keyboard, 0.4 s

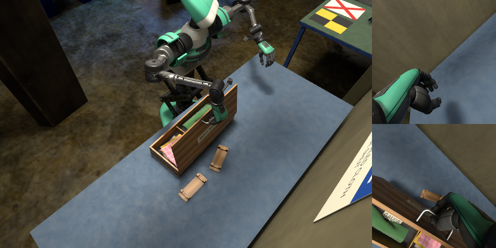R 162 980 724, -35 89 29, 67 45 -58, 0, tips 15 44 123, 20 53 125, 5 49 124, -13 47 122, -28 56 110. L 528 1035 1189, 17 94 -30, -49 35 80, 23, tips 15 -28 124, 21 -66 125, 4 -66 125, -13 -66 122, -28 -68 109. Base. Camera 2069, 2 82 57, 100 -2 0

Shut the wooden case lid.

R> a32 f6 w27 k1 l1 L> x1
